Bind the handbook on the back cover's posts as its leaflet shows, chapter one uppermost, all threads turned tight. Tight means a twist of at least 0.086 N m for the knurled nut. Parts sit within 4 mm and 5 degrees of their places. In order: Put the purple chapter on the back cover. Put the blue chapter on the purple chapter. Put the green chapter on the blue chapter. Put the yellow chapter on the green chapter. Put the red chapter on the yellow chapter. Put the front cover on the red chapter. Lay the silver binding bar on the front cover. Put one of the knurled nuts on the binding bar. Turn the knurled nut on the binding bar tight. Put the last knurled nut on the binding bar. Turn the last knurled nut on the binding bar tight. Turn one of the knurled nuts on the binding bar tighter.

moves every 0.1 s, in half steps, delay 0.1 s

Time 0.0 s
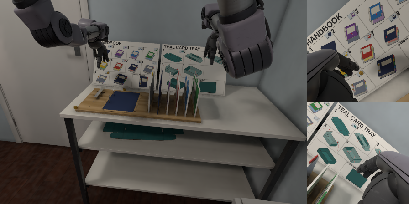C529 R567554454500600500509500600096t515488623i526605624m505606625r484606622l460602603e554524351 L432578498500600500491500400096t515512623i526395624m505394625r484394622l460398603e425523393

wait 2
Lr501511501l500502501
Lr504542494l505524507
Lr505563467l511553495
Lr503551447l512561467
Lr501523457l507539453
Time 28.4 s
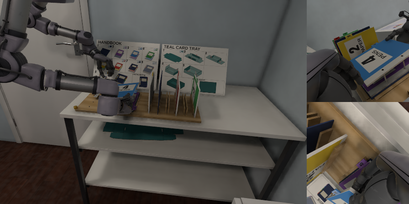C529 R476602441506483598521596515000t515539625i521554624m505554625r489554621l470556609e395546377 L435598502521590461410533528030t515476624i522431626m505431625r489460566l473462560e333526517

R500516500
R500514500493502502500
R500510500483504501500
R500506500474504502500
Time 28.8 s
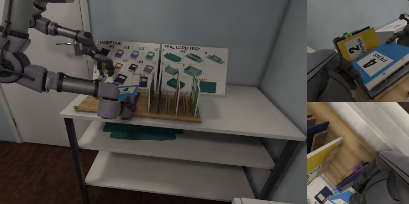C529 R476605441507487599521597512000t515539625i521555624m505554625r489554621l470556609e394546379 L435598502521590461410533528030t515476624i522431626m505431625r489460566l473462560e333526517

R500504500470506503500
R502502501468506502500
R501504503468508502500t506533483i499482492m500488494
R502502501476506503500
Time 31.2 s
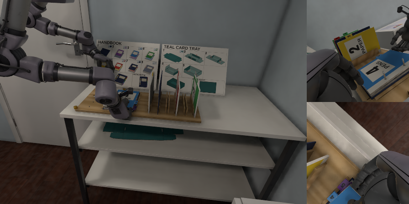C529 R476609433512523597518595475018t515531624i522565625m505563626r488563621l468564609e387545386 L435598502521590461410533528030t515476624i522431626m505431625r489460566l473462560e333526517

R573476471499498464500i500497501
R599474488499496451500
R609474494500496448500i500499500
R612474492499496445500
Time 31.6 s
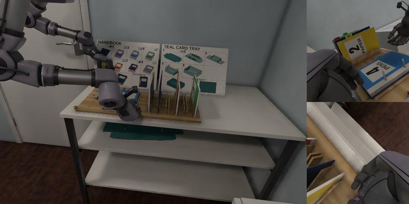C529 R489605426515521597539589475017t515531624i522563626m505562626r488563621l468564609e393545376 L435598502521590461410533528030t515476624i522431626m505431625r489460566l473462560e333526517

R614474493500496443500
R614474493500496443500
R616474493500496443500
R616474493500496443500
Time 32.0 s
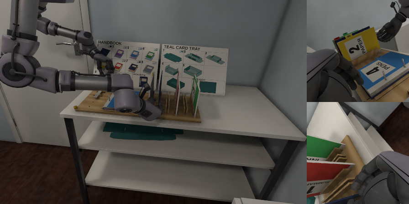C529 R515598425518513598574563478016t515531624i522563625m505562626r488563621l468564609e412549373 L435598502521590461410533528030t515476624i522431626m505431625r489460566l473462560e333526517

R613476495499498445500
R614476493499498445500
R614476493499496445500
R606476492498496449500
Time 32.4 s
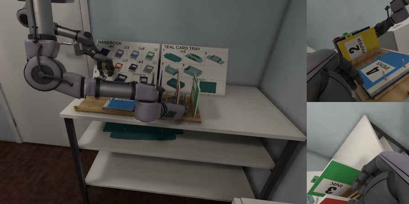C529 R538593424519505598593530480016t515531624i522563625m505562626r488563621l468564609e435549372 L435598502521590462410533528030t515476624i522431626m505431625r489460566l473462560e333526517

R601476493499496451500
R573480494499498464500
R537488497500500481500
hold
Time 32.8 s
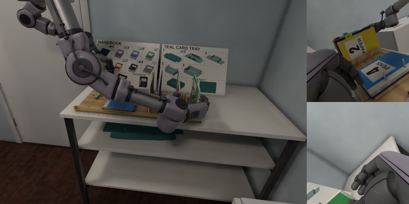C529 R556588423518500598598501482016t515531624i522563625m505562626r488563621l468564609e457544376 L435598502521590462410533528030t515476624i522431626m505431625r489460566l473462560e333526517

hold
hold
R501498521
R501498542
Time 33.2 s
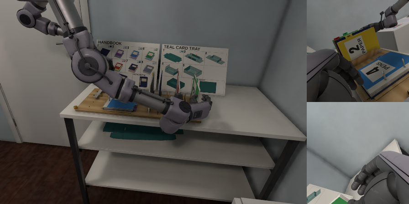C529 R556588423518500598598500482016t515531624i522563625m505562626r488563621l468564609e457544376 L435598502521590461410533528030t515476624i522431626m505431625r489460566l473462560e333526517

R502500551
R502500545
R502500526
hold
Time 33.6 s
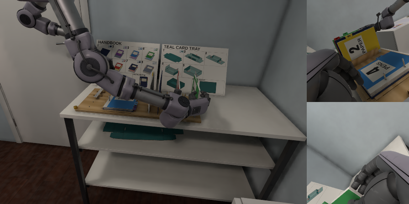C529 R556588432518500598598500482016t515531624i522563625m505562626r488563621l468564609e456546381 L435598502521590461410533528030t515476624i522431626m505431625r489460566l473462560e333526517

R500500500
hold
Rt500501500i500499500m500498500r500499500
Rt500504500i500496500m500494500r500495500l501497500
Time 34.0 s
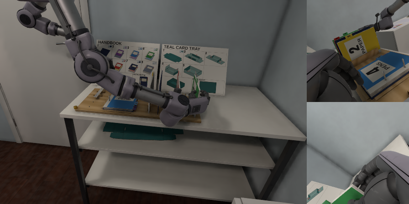C529 R556588433518500598598500482016t515531624i522562625m505562626r488563621l468564609e456546382 L435598502521590461410533528030t515476624i522431626m505431625r489460566l473462560e333526517

hold
Rt500504500i500496500m500494499r500495500l501497500
Rt500504500i500495500m500494499r500495500l501497500
Rm500495500r500495500l501497500
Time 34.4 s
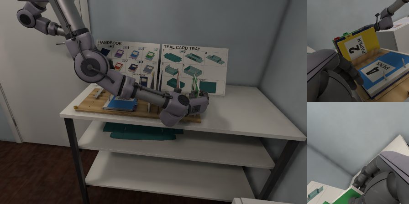C529 R556588433518500598598500482006t515536624i521557625m505555625r488557622l469560609e456546382 L435598502521590461410533528030t515476624i522431626m505431625r489460566l473462560e333526517

Rt500499500i500495500m500501500r500495500l501497500
Ri500495500m500501500r500500499l501497500
Rt500508498i500497499m500497499r500498499l501495500
Rt502522492i499492495m500492497r500497499l502493500
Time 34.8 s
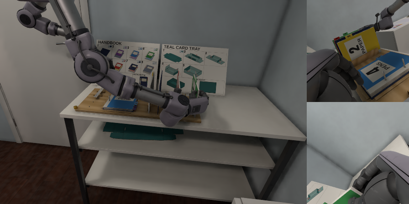C529 R556588433518500598598500482004t515535624i521553626m505555626r489555621l470556609e456546382 L435598502521590461410533528030t515476624i522431626m505431625r489460566l473462560e333526517

Rt504532485i499486492m500490495r500496498
Rt505534483i499484492m500490495r500495498l500497499
Rt505532484r500494498l500495499
R498492499496500501500r500495498l500496499
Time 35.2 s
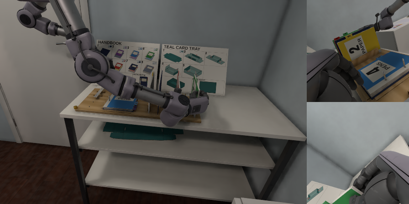C529 R556588433518500598598500482000t515538624i521553624m505553625r489554622l470555610e457546382 L435598502521590461410533528030t515476624i522431626m505431625r489460566l473462560e333526517

R497478501491500503500l500496499
R497454501482500505500m500489494r500494498l500495498
R498430499475500505500
R501408498472500503500l500495499
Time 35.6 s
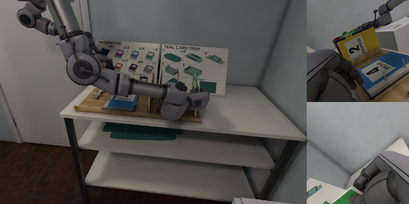C529 R556583433517510598599499483000t515538624i521553624m505553625r489554622l470555610e451548380 L435598502521590461410533528030t515476624i522431626m505431625r489460566l473462560e333526517

R502398501473502504500m500490495l500496499
R506392500479502506500
R515378501488502511500l499497499
R528362497496498518500
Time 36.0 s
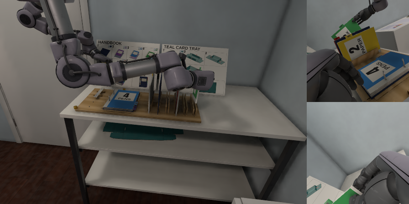C529 R557560433516529594599501483000t515538624i521553625m505552625r489551621l471551609e444550380 L435598502520590461410533528030t515476624i522431626m505431625r489460566l473462560e333526517

R544360495501496528500
R552370494507494538500
R550398495509492549500
R537426497513488557500
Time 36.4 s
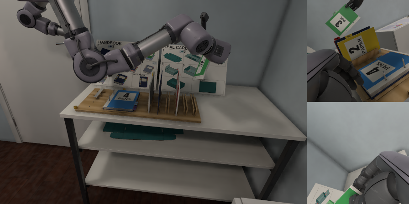C529 R565536432507529595597521486000t516538624i521553625m505552625r489551621l471551608e457545379 L435598502521590461410533528030t515476624i522431626m505431625r489460566l473462560e333526517

R516460497518488562500
R494494498520490561500
R470520503521492564500
R450536505522494562500
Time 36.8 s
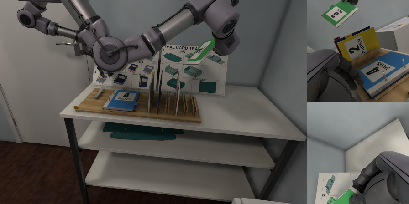C529 R566529432489516598579561498000t515538624i521553625m505552625r489551621l471551608e473536377 L435598502521590461410533528030t515476624i522431626m505431625r489460566l473462560e333526517

R422550508524498556500
R398556509522502549500
R379556509518504542500
R370556512518506535500
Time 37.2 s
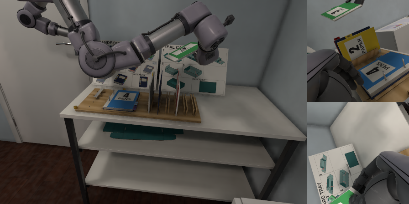C529 R546540434488495599547587511000t515537624i521553625m505552625r489551621l471551608e460540368 L435598502520590461410533528030t515476624i522431626m505431625r489460566l473462560e333526517

R363554512515508530500
R361554514513508525500
R365552513510508520500
R367552514510510520500
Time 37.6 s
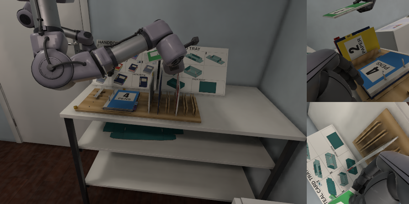C529 R522549436495485599533593516000t515537624i521553624m505552625r489551621l471551608e440543360 L435598502520590461410533528030t515476624i522431626m505431625r489460566l473462560e333526517

R365556513510510520500
R365560513509510518500
R374568512506508513500
R384582513506508508500
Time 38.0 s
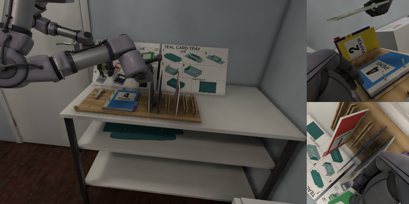C529 R495561439505479598522596519000t515537624i521553624m505552625r489551621l471551608e412543357 L435598502520590461410533528030t515476624i522431626m505431625r489460566l473462560e333526517

R408602510503506503500
R435614506498504499500
R461616504497500497500
R480598502495498496500
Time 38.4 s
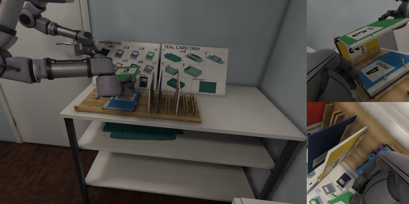C529 R477582440509479597521596519000t515537624i521553624m505552625r489551621l471551608e391541368 L435598502520590461410533528030t515476624i522431626m505431625r489460566l473462560e333526517

R491570501
R496542501
R498520499
hold
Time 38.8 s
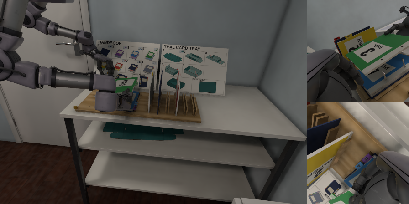C529 R475596440508480598523596517000t515537624i521553624m505552625r489551621l471551608e392544374 L435598502521590461410533528030t515476624i522431626m505431625r489460566l473462560e333526517

hold
hold
R501506503498502499500
R501514504494502498500
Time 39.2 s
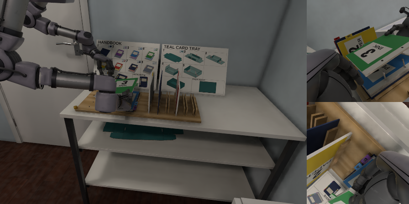C529 R476597440509481598523596516000t515537624i521553624m505552625r489551621l471551608e392544374 L435598502521590461410533528030t515476624i522431626m505431625r489460566l473462560e333526517

R500518506492504498500
R501518504495504496500
R501518503
R502518501t505533483i499485493r500498499l500501500
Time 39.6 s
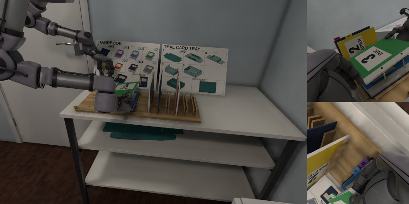C529 R476601441510485598525596512000t515537624i521553624m505552625r489551621l471551608e391545378 L435598502521590461410533528030t515476624i522431626m505431625r489460566l473462560e333526517

R502516501500500500500
R500516500497500501500
R498514499491502501500
R500512500485504501500
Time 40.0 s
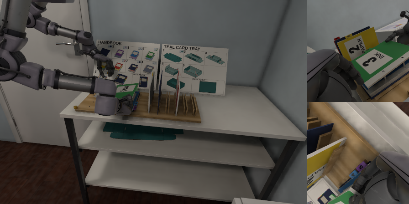C529 R476604441510486599525596511000t515537624i521553624m505552625r489552621l471551608e392546379 L435598502521590461410533528030t515476624i522431626m505431625r489460566l473462560e333526517

R499510502476506503500
R499508502470506503500
R500508500468506502500
R502506501470506503500
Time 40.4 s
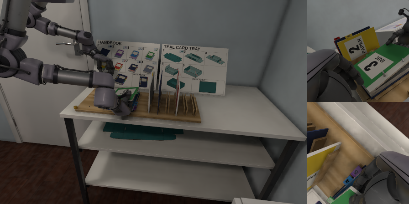C529 R476607441514507599524597489000t516538624i521554625m505552625r489551621l471552608e387545389 L435598502521590461410533528030t515476624i522431626m505431625r489460566l473462560e333526517

R502504501480504502500
R501500503491502501500
R500500500
hold
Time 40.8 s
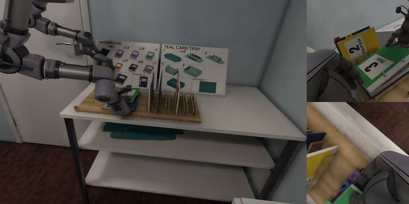C529 R476608441516516597522595480000t516539623i521554625m505553625r489551621l471552608e385545394 L435598502521590461410533528030t515476624i522431626m505431625r489460566l473462560e333526517

R500500500498500499500t502524490i499487494m500493496
Rt501508497i500495498m500497499r500499500
R500500500496502499500t500499500i500501500m500501500r500501500
R500500500496502501500l500501500
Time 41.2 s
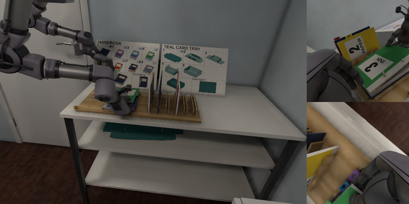C529 R476608441516518597523595479002t516538624i521556625m505553625r489552621l471552608e385545395 L435598502521590461410533528030t515476624i522431626m505431625r489460566l473462560e333526517

R500498500496500501500m500501500r500502500l500502500
R502498501496500501500t500499500i500500499m500501500
R502498501496500501500t500497500i500502500m500503500r500503500l499504500
R500498500496500501500t500494500i501506500m500509500r499508500l499506500
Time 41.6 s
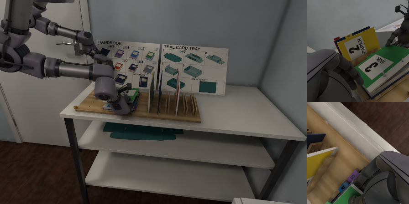C529 R476608441516521596522594476005t516536624i521557625m505555625r489553621l471553608e384545397 L435598502521590461410533528030t515476624i522431626m505431625r489460566l473462560e333526517

R501500498496500501500t499495500i501507500m500507500r499508500l499507501
R500502494r499507500l499507501
R497504489498500499500i500503499
R497508482t500500501i500500499r500504501l499503500
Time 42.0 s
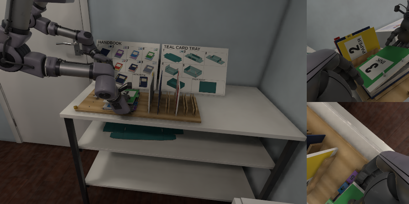C529 R476608441516523596522594474016t515531624i522565625m505561625r488560621l469561609e384545398 L435598502521590461410533528030t515476624i522431626m505431625r489460566l473462560e333526517

R497512478i500498500m500503500
R497512478m500504501
R497506476i500498501r500500501
R500498466i500497500m500500501r500499500
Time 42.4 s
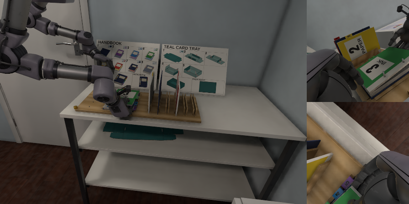C529 R476610436516524596522594473018t515531625i522564625m505563625r488563622l468563609e384545393 L435598502521590461410533528030t515476624i522431626m505431625r489460566l473462560e333526517

R504490455501500498500m500499500r500499500
R512482458501498485500
R518478470499496470500
R525476487499496458500
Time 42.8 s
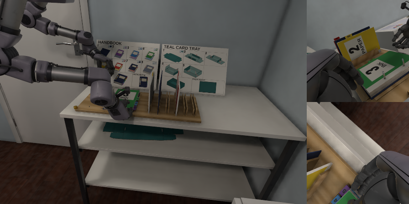C529 R477607428517522596529592473016t515531625i522562625m505563626r488563622l468563609e384543382 L435598502521590461410533528030t515476624i522431626m505431625r489460566l473462560e333526517

R530474497499496451500
R534472500499494445500
R535474501500494443500i500501500
R535474501499494445500
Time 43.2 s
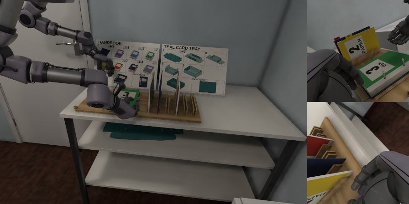C529 R484601428520516597560576475016t515531625i522562625m505563626r488563622l468563609e383541378 L435598502521590461410533528030t515476624i522431626m505431625r489460566l473462560e333526517

R534474500498494447500
R532476500498494447500
R532476498500496449500
R530478499500496454500
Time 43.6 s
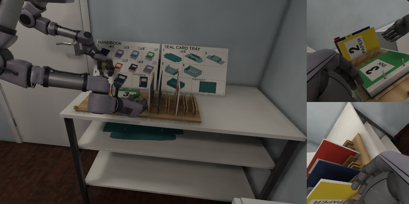C529 R491596428521509597585547477017t515531625i522563625m505563626r488563622l468563609e388542372 L435598502521590461410533528030t515476624i522431626m505431625r489460566l473462560e333526517

R527478500500494456500
R527478500500494456500
R532476500499494451500
R534474498499494451500
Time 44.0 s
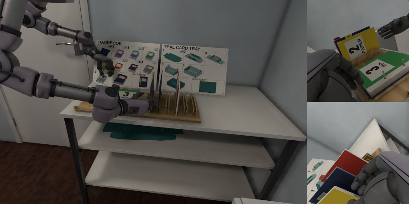C529 R496592428520503598596519480017t515531625i522563625m505563626r488563622l468563609e398542363 L435598502521590461410533528030t515476624i522431626m505431625r489460566l473462560e333526517

R523482499500496468500
hold
R497500501501500498500
hold
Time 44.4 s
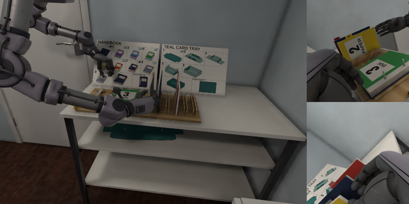C529 R500589428518500598598500482017t515531625i522563625m505563626r488563622l468563609e406544362 L435598502521590461410533528030t515476624i522431626m505431625r489460566l473462560e333526517

hold
R501500517
R501500536
R503498549
